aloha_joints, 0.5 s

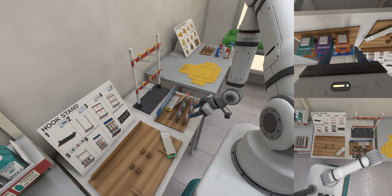R joints 58 55 138 -57 -48 -17, 367 -228 839, 65 13 -75, -20 98 0, 70. Torso joints 607. Base. Camera 155 319 1415, 56 -53 -64, -73 -68 -8
[1.008, 0.962, 2.407, -0.998, -0.831, -0.290, 0.64, 0.607, 0.000, 0.000, 0.000]

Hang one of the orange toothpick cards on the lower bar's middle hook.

[0.998, 0.969, 2.399, -0.986, -0.827, -0.289, 0.64, 0.607, 0.000, 0.000, 0.000]
